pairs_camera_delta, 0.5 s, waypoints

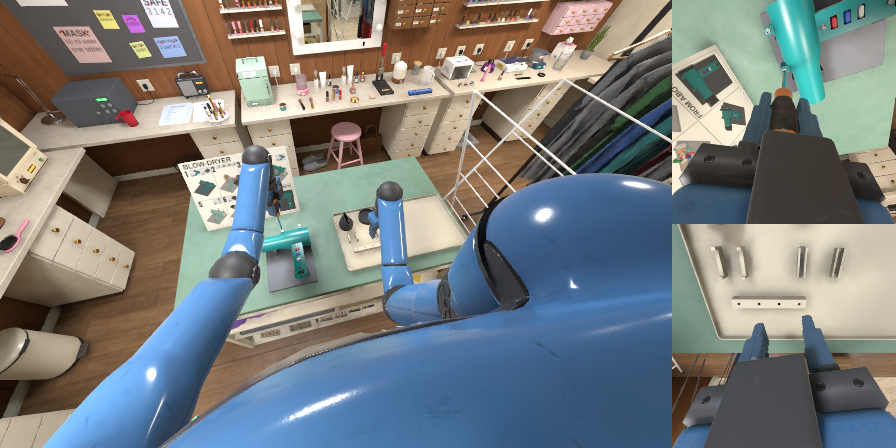R 163 31 868, 0 56 83, 91 -35 23, 42. L -219 -55 806, 0 56 83, -28 80 -54, 30. Base. Camera 860, 0 -56 -83

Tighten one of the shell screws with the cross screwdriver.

R: position x=+0 y=+0 z=+1 | L: position x=-2 y=+4 z=+1 rotation rx=+0.1 ry=+31.6 rz=+47.1 grip=-30 | base forward=+0 left=+0 turn_left=+0.0
